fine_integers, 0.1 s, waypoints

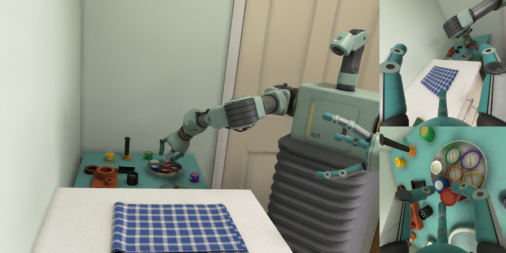R 316 -555 882, 1 -58 -82, -2 82 -58, 38, tips 0 -25 146, 25 13 146, -25 13 146. L 476 118 1184, 5 -100 -8, -100 -4 -3, 142, tips 0 82 147, 71 -41 147, -71 -41 147. Base. Camera 1366 373 1455, -75 -59 -29, -63 77 9
31597,-55550,88159,-346,29936,-9520,3833,0,-2521,14566,2508,1268,14641,-2499,1301,14627,47605,11804,118393,12915,-12700,12235,14210,0,8201,14657,7111,-4103,14652,-7110,-4105,14653,0,0,0

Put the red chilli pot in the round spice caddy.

31597,-55550,86659,-271,29959,-9442,2416,0,-2514,14569,2057,1204,14507,-2066,1213,14497,47609,11843,118404,12915,-12712,12244,14210,0,8202,14656,7111,-4103,14652,-7110,-4105,14652,-17,13,8
